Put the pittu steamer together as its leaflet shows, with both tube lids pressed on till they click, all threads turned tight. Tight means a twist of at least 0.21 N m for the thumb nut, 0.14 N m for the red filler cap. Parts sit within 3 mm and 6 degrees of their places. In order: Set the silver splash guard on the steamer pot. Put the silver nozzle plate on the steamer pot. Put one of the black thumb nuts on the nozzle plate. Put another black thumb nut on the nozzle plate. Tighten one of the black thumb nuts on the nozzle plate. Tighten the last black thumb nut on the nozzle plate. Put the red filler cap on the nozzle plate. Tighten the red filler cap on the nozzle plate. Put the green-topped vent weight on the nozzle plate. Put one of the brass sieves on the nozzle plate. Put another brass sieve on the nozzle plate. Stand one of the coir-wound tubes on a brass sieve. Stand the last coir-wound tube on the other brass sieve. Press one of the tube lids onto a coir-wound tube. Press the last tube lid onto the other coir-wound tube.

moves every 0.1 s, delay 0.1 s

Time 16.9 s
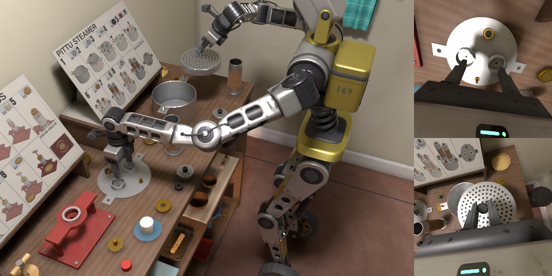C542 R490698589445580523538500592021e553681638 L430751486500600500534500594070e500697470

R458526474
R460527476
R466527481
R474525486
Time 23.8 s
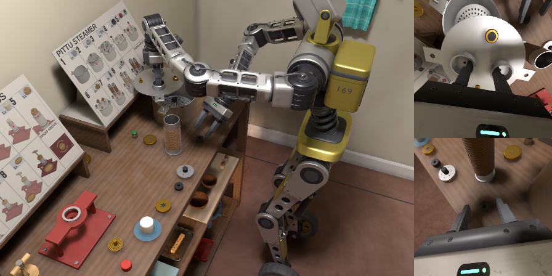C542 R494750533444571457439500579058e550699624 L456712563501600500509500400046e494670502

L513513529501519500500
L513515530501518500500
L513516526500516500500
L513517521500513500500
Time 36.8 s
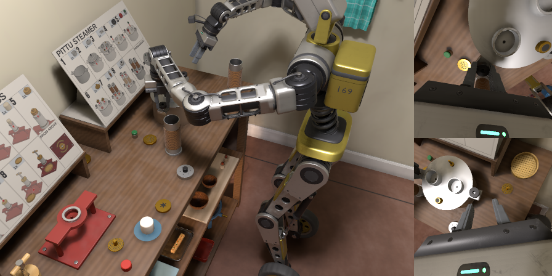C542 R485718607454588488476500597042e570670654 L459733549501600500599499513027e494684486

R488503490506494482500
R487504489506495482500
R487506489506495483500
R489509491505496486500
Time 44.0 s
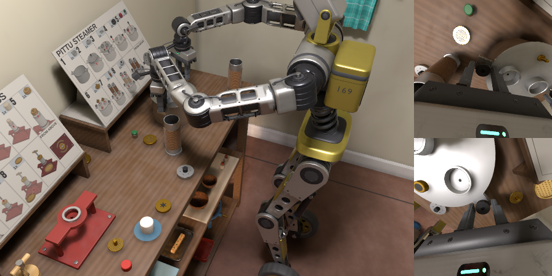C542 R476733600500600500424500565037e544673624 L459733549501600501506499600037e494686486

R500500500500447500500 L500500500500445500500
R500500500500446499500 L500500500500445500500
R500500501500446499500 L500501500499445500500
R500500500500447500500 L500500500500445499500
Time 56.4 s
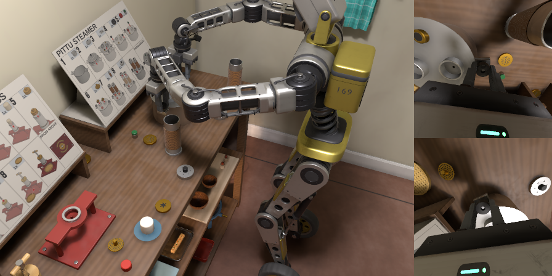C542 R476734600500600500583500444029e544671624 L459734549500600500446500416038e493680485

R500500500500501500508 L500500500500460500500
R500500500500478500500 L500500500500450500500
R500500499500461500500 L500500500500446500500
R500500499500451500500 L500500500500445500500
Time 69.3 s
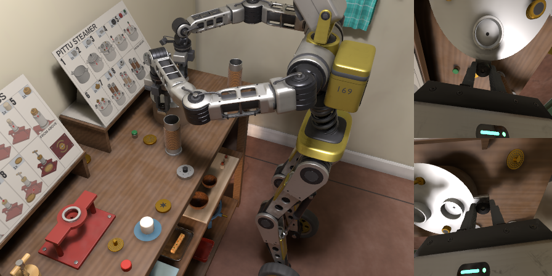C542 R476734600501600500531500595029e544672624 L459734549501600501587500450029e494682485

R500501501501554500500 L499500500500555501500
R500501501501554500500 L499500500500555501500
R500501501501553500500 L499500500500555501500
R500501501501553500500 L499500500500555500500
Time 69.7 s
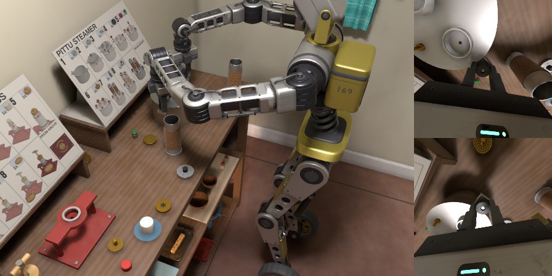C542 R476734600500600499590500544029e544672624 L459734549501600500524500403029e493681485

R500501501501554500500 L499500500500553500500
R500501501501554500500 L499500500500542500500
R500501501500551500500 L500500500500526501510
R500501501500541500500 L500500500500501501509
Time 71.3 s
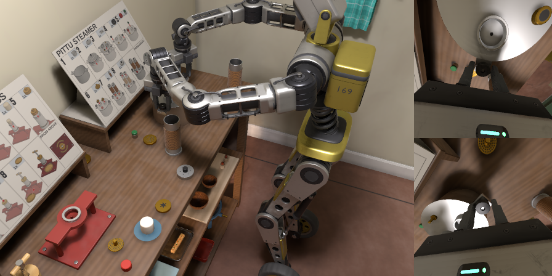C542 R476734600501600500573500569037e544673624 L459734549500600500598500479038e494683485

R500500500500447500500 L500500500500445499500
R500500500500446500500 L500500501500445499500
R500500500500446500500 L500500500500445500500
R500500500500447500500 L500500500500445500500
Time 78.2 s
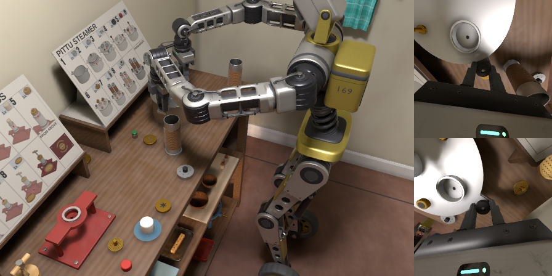C542 R476734600500600500461500592029e544673624 L459734549500600501554500416028e494681485

R500500500500502500500
hold
R500500500500500500515 L500500499500500500515
hold
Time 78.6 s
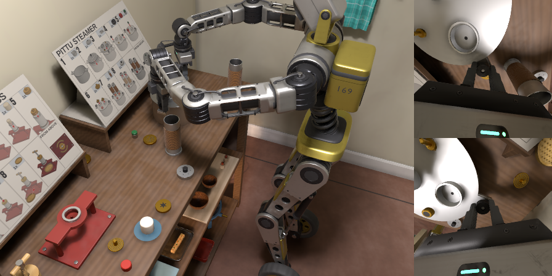C542 R476734600501600500471500596027e544673624 L459734549500600501552500415027e494681485

hold
hold
R500499500 L500499501
R500494500 L500494501
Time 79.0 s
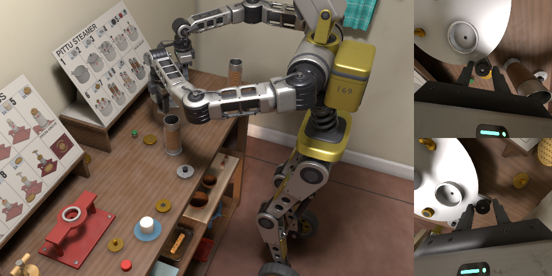C542 R476734600501600500471500596042e544673624 L459734548500600501552500415042e494681485

R500488500 L500488500
R499482499499500504500 L500479498500498499500
R498479499498500508500 L500472493501494498500
R497477499496499512500 L500470483501491498500
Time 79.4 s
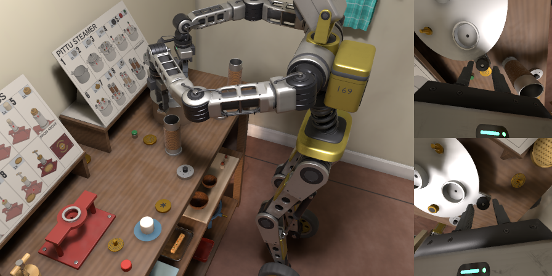C542 R476728600497600499471500596042e544670626 L459728548501600501554500416042e493679485

R496477499495499516500 L499474471502488497500
R496478498494500518500 L498483462503485496500
R497479499494500518500 L498490457503482496500
R498482499495500517500 L499496456503482496500
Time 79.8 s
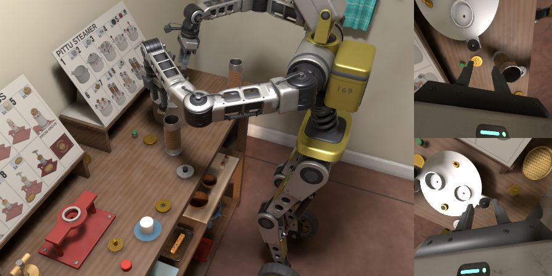C542 R474719599473596492470500596042e551667637 L459718535505600505570500428042e494676475

R499484500495500516500 L498499458504482497500
R501490500495500514500 L498503461504482497500
R504498501496500513500 L498504463504482497516
R504506502496499514500 L498505466505482497500
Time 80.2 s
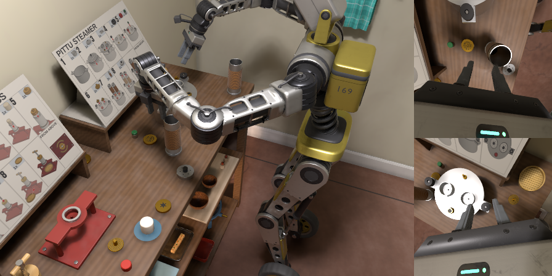C542 R475713599452587486471500596042e560667646 L458718517507599512586500450042e500676458

R503511502495499516500 L498505466505482497500
R503514501494500517500 L498506467505482498500
R504515501494500517500 L498506468505481499500
R504515501495500515500 L498506469505481499500
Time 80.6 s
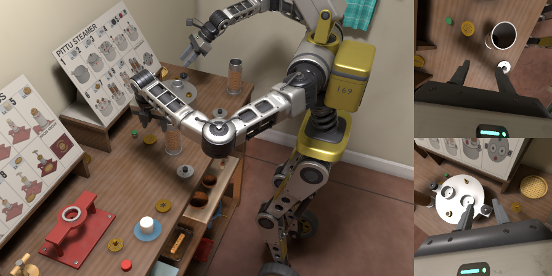C542 R476718600433572480470500596042e569674654 L457721503506597522597500475058e507677446

R504514501496500512500 L498506469505482499500
R502511500498500508500 L497506469505482499500
R500508500499500505500 L497507470505482500500
R499504500499500503500 L497507470505482500500
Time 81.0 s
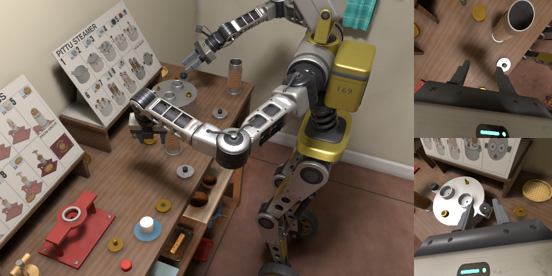C542 R477723600423559476470500595042e576683657 L456723490500595530600500502058e516677436

L497507470505482500500
L497507470505482501500
L497508470505482502500
L496508470505482502500
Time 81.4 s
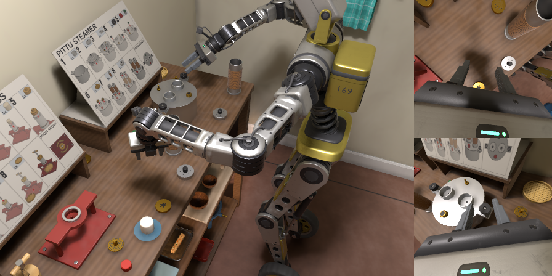C542 R477724600422558476470500595042e577685657 L455726477490593536596500529058e525674428

L496507469505482502500
L496507469504482502500
L496508469504482503500
L496509469504482503500
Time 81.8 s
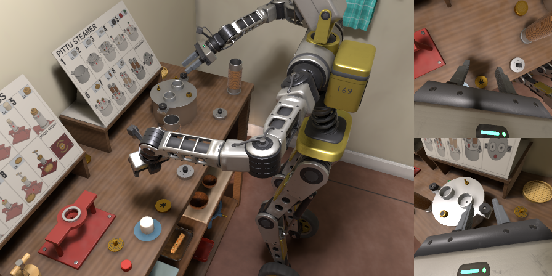C542 R477724600422558476470500595042e577685657 L453730464477590537584500554058e534671423

L496508467504482503500
L496508466504482504500
L496509466504481504500
L496510465503481504500
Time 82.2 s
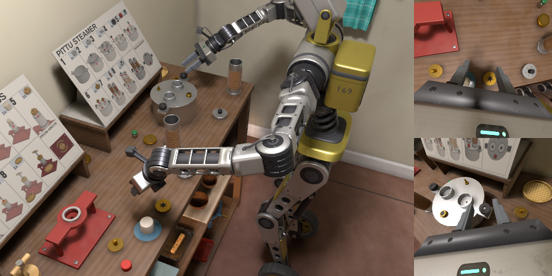C542 R477724600422558476470500595042e577685657 L452733449462586534567500574058e540667421

L496509464503482504500e510499496
L496510462502482504500
L495510461502482505500
L495512459502482505500
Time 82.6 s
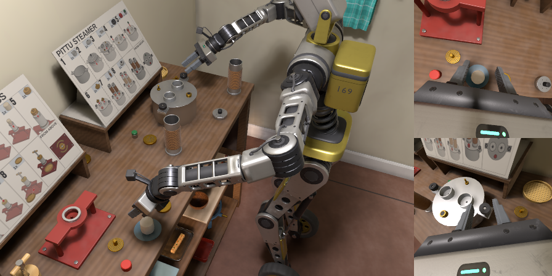C542 R477724600422558476470500595042e577685657 L450737434449582526544500590058e545666419

L495513457502482505500
L495514454501482505500
L494516454500483505500
L494516459500486504500
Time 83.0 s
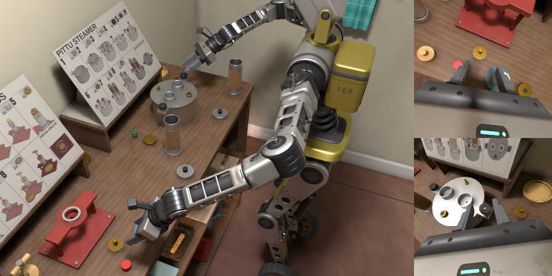C542 R477724600422558476470500595042e577685657 L448743415438577512519500598058e545666419

L494516467500489503500
L495514479500493502500
L496511489500496501500
L498506495
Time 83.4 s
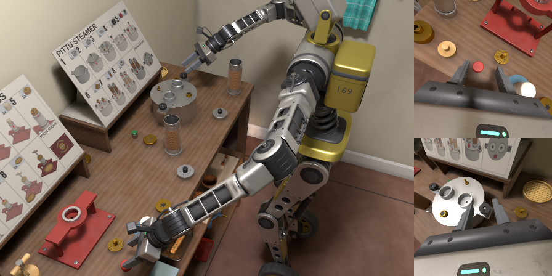C542 R477724600422558476470500596042e577685657 L446749403434575504505500600058e541670420

hold
hold
hold
L498503498
L495507497
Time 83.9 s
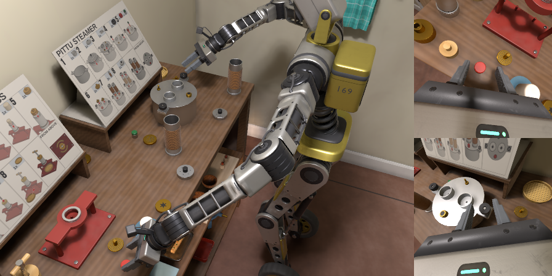C542 R477724600422558476470500596042e577685657 L445750402434575503504500600058e539671421

L493513498500500501500
L493517499
L495516499
L497512500
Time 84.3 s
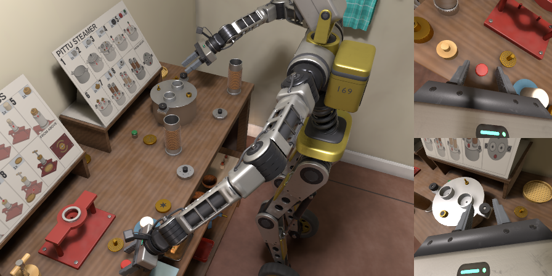C542 R477724600422558476470500596042e577685657 L443755401433574503504500600058e534674423

L499506500
L499502500
hold
L500500500500500500460
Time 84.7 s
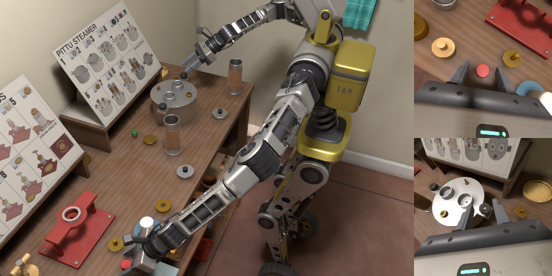C542 R477724600422558476470500596042e577685657 L442758401433574503504500600058e532676425

L500500500500500500460
L500500500500500500460
L500500500500500500490
L500500500500500500490
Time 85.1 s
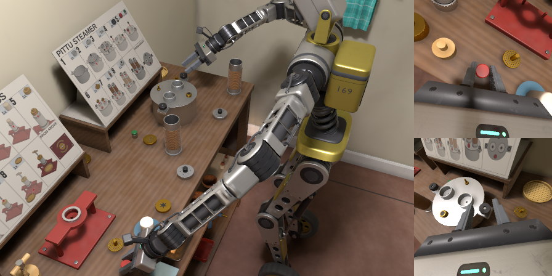C542 R477724600422558476470500596042e577685657 L442759401433574503504500600029e532676425

L500500500500500500490
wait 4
L500494500
L500487500
L501477501500501500500
L501468505500502500500
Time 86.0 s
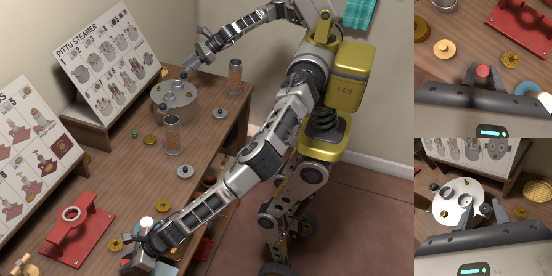C542 R477724600422558476470500596042e577685657 L442756401433574503504500600029e533675424

L503459511500503500500
L504453518500504500500
L506453526500505500500
L508457534500506500500e525487493
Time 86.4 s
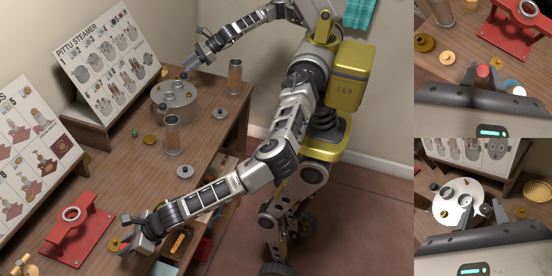C542 R477724600422558476470500596042e577685657 L443740405433574506508500600029e543669420

L509464542500507500500
L510469547500507500500
L511475550500507499500
L512479552501508500500
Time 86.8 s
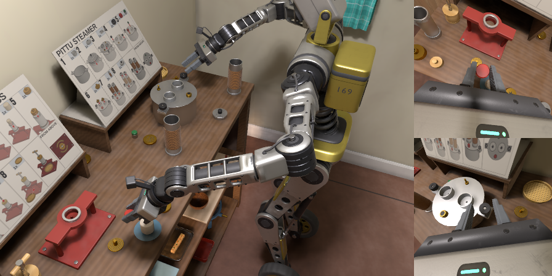C542 R477724600422558476470500596042e577685657 L447723422434574511517501598029e552662417

L512483554501508500500
L512485555500508500500
L513488556500509500500e500500500
L513491555501509500500
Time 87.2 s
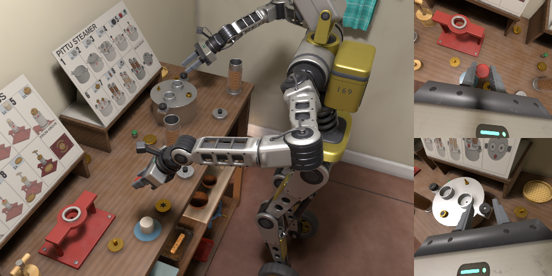C542 R477724600422558476470500596042e577685657 L452715445435574519528501596029e555658418

L513492556501509500500
L513494556500509499500
L513495556500509500500
L513495556501509500500
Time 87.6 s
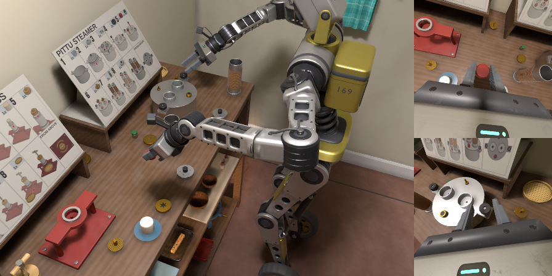C542 R477724600422558476470500596042e577685657 L457712469439574527540500591029e552660418

L513496556501509500500
L513497557500509500500
L513499557500509500500
L513499556500509500500
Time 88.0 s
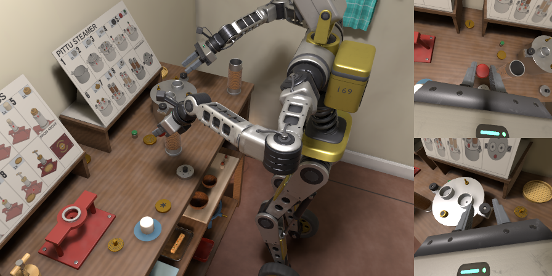C542 R477724600422558476470500596042e577685657 L463710493443574535552500585029e542665420

L513500556500509500500
L513500556501509500500
L514501556501508500500e460523531
L514501556500508500500e460520535
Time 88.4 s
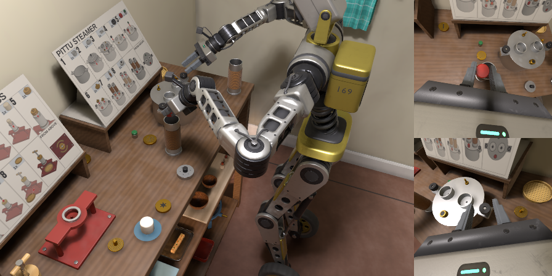C542 R477724600422558476470500596042e577685657 L468710517448574542563500578029e526676428

L513503556500507500500
L513505555500507500500
L513506555500507500500
L513508555500506500500
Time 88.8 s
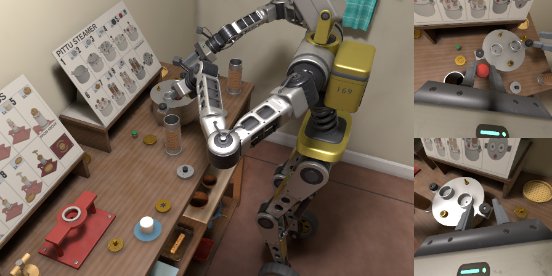C542 R477724600422558476470500596042e577685657 L474711541453574548571500570029e509685445

L513513553501506500500
L512517549501505500500e486514543
L510522537500504500500
L507524525500503500500
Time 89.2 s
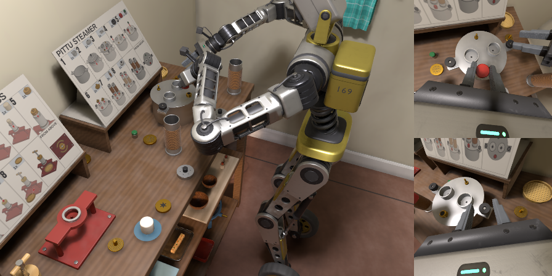C542 R477724600422558476470500596042e577685657 L479716564457574552577500564029e500692465

L503522513
L501516505501501500500
L501508501
hold
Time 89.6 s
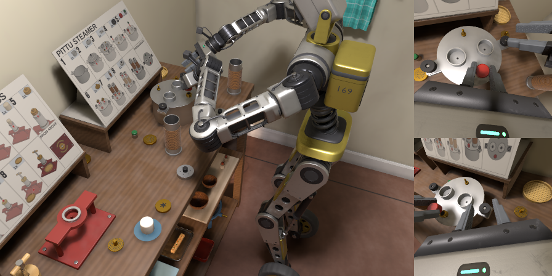C542 R477724600422558476470500596042e577685657 L481725571459574553579499562029e500697471

hold
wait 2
R499504499500499500500 L500503499499500500500
R498508499 L501506498
R496514498 L501508499
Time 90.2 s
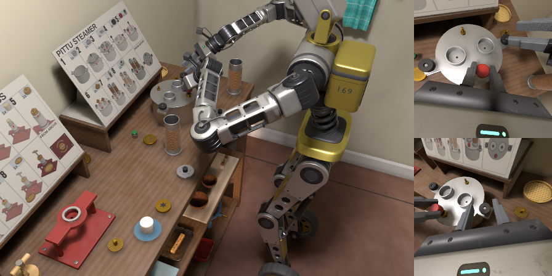C542 R477725600422558475470500595042e577685657 L481726571459574553579500562029e500697471

R494516498500500501500e495507496 L500508499
R494514498 L500508500
R496510499 L500506500
L500503500
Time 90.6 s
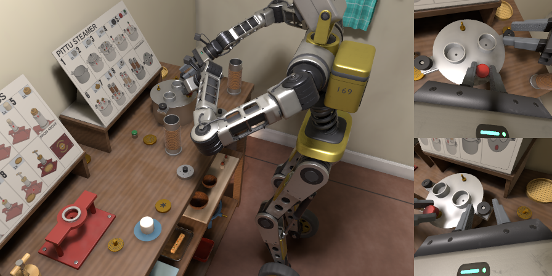C542 R475731599422557475469500595042e575688655 L481730571459574553579500562029e501699470

hold
R500500500
R500500500500500500479
hold
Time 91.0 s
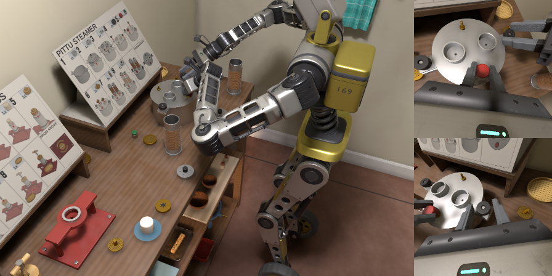C542 R475732599422557475470500595040e575688655 L481730571459574553579500562029e501699470

R500500500
L500500500
hold
hold
L500500500500500500516
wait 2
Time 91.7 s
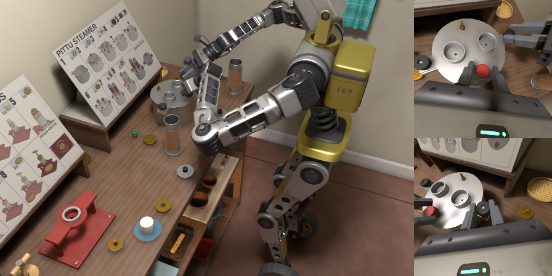C542 R475732599422557475470500595028e575689655 L481730571459574553579500562045e501699470

hold
L501497499
L502492498
L503485496498501499500
L504479494495502497500
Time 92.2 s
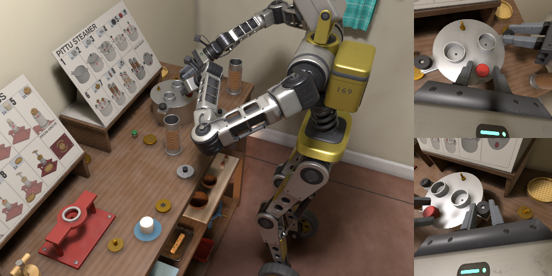C542 R475732599422557475470500595028e575689655 L482729570459574553579500562045e501699470

L505477493491504494500
L507478493488506491500
L507480493486506490500
L506481494485506490500
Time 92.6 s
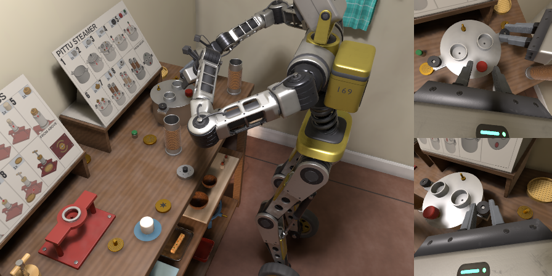C542 R475732599422557475470500595028e575689655 L484720567468583546582500557045e498691472

L504483495486506492500
L503487497489505494500
L500494500491504495500
L498503503491503495500
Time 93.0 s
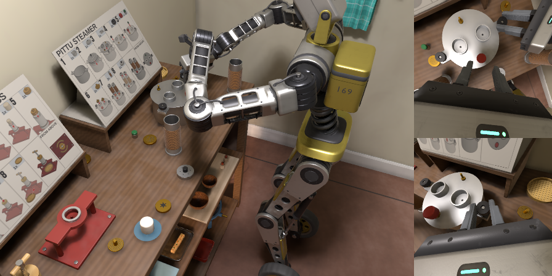C542 R475732599422557475470499595028e575689655 L486713565482594530587501550045e494684480

L496511505489504494500
L495516506486505493500
L495518506486505493500
L495518505488505495500
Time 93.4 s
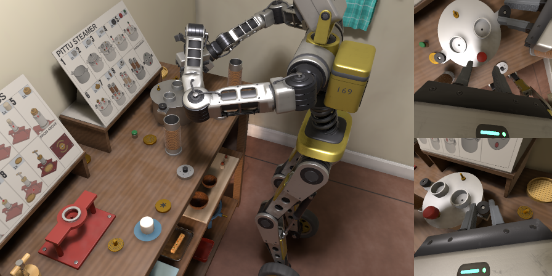C542 R475732599422557475470499595028e575689655 L484716567492599515590500544045e493682490

L496516504490504496500
L497512503493503497500
L498508502
L499504500499500500500
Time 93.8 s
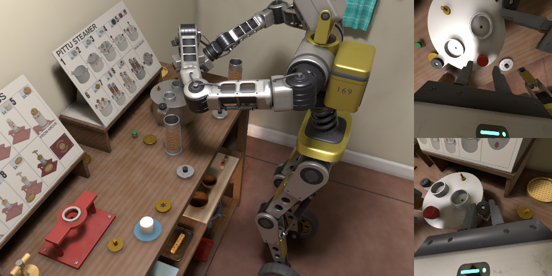C542 R475732599422557475470499595028e575689655 L483723569500600500592500539045e494682499

L500501500
hold
hold
L500500500
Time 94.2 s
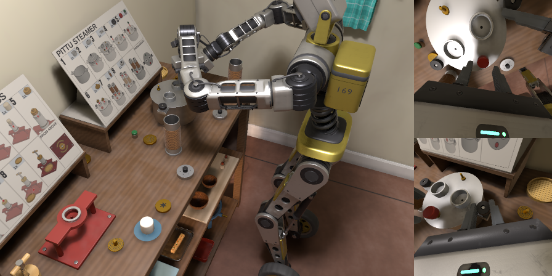C542 R475732599422557475470499595028e575689655 L483724569500600499592500538045e494682499

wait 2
L500504500
L500509499
L500515499
L500518500501500500500
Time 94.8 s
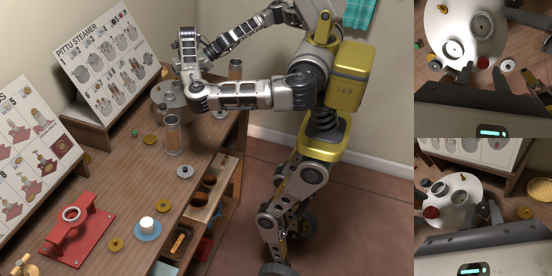C542 R475732599422557475470499595028e575689655 L483726569500600499592500539045e494683499

L500516500
L500511500
L500506500
hold
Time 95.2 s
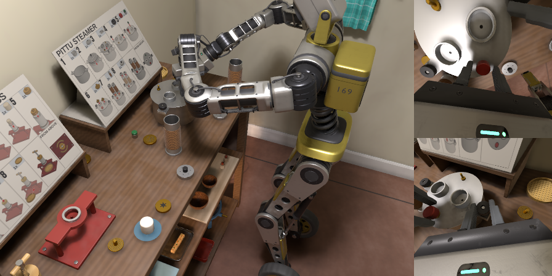C542 R475732599422557475470499595028e575689655 L483732569500600500592500539045e495686498

hold
L500500500500500500477
hold
hold
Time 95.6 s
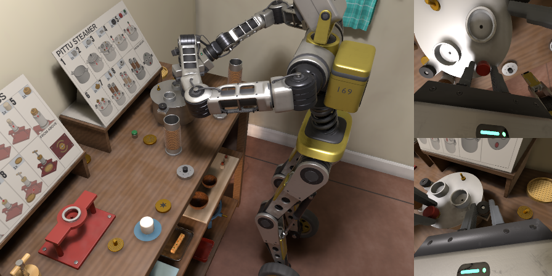C542 R475732599422557475470499595028e575689655 L483732569500600500592500539030e495686498

hold
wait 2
L500500500500513500500
L500500500500528500500
L500500500500540500500
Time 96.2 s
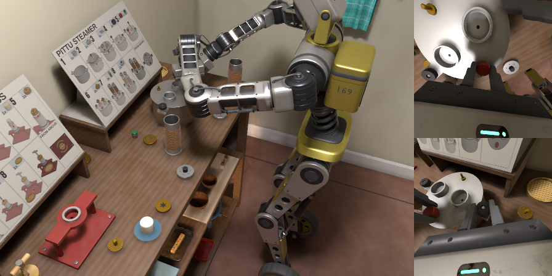C542 R475732599422557475470499595028e575689655 L483732569500600500596500526029e495686498

L500500500500548500500
L500500500500552500500
L500500500500553500500
L500500500500553501500
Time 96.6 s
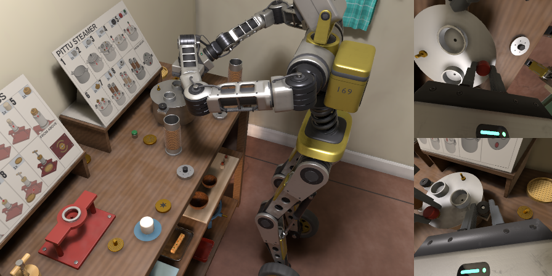C542 R475732599422557475470499595028e575689655 L483732569500600500590500457029e494684498

L500500500500553501500
L501500500500553500500
L501500500500553500500
L501500500500553500500
